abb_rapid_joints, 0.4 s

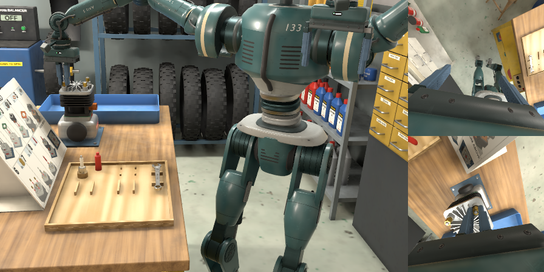R joints 7 115 -51 67 -46 66 109, 234 -728 231, 0 0 -100, 43 -90 0, 12. L joints -16 135 42 114 -44 87 -134, 346 234 440, 0 0 -100, 0 -100 0, 110. Torso joints 458. Base. Camera 1278 451 617, -81 -46 -36, -51 86 3
T_ROB_R: MoveAbsJ [6.6,114.6,-50.7,66.6,-46.2,65.7,108.5], vmax, fine, tool0;
T_ROB_R: g_MoveTo 12.0;
T_ROB_L: MoveAbsJ [-15.8,134.9,41.6,114.2,-43.8,87.1,-134.0], vmax, fine, tool0;
T_ROB_L: g_MoveTo 110.0;
Set_torso [458.2];
Set_base [0.0,0.0,0.0];

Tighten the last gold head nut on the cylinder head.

T_ROB_R: MoveAbsJ [1.3,116.3,-50.7,66.7,-40.8,63.7,141.1], vmax, fine, tool0;
T_ROB_R: g_MoveTo 22.0;
Set_base [-0.1,-0.1,0.0];
